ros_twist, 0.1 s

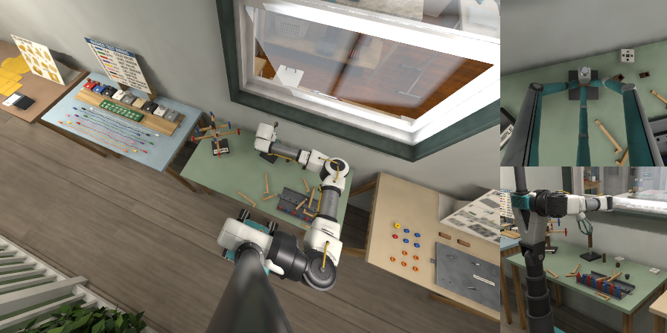R 630 111 206, 41 -10 -90, -64 -74 -21, 11, tips 0 -17 199, 16 9 199, -1 0 198. Base. Camera 39 20 1179, 35 15 -92, 39 -92 0

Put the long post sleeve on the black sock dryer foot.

twist: {linear: {x: 0.000, y: 0.000, z: -0.141}, angular: {x: 0.00, y: 0.00, z: 0.00}}
gripper: {position: 0.000}
thumb: {thumb_x: 0.000, thumb_y: 0.000, thumb_z: 0.000}
index: {index_x: 0.000, index_y: 0.000, index_z: 0.000}
middle: {middle_x: 0.000, middle_y: 0.000, middle_z: 0.000}
cmd_vel: {linear: {x: 0.000, y: 0.000}, angular: {z: 0.00}}
